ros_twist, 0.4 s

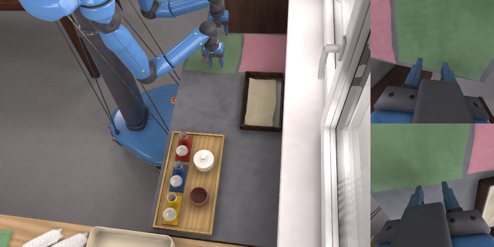R 396 19 53, 8 0 -100, 100 0 8, 43. L 397 219 53, 8 -1 -100, -100 0 -8, 43. Base. Camera 645 -1162 1479, -20 50 -84, 98 16 -14

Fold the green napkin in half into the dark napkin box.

right_twist: {linear: {x: -0.076, y: 0.030, z: -0.055}, angular: {x: -0.01, y: 0.15, z: 0.00}}
right_gripper: {position: 0.043}
left_twist: {linear: {x: -0.076, y: 0.030, z: -0.055}, angular: {x: 0.02, y: 0.15, z: 0.00}}
left_gripper: {position: 0.043}
cmd_vel: {linear: {x: 0.000, y: 0.000}, angular: {z: 0.000}}
